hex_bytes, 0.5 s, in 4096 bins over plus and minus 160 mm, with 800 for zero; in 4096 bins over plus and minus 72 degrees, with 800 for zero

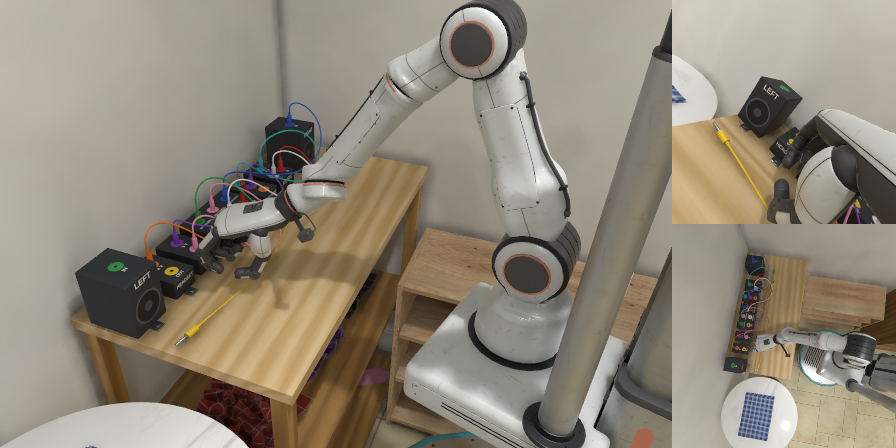R -221 724 909, -29 96 -2, -96 -29 2, 8, tips 24 46 155, 25 88 157, 9 62 105, -14 57 94, -30 56 84. Base. Camera 1620, 0 55 84, 100 -1 0

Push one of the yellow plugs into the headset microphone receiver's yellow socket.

C178B09528CF9A3A80F0D800800800800800800800800800800800800800800800800800800
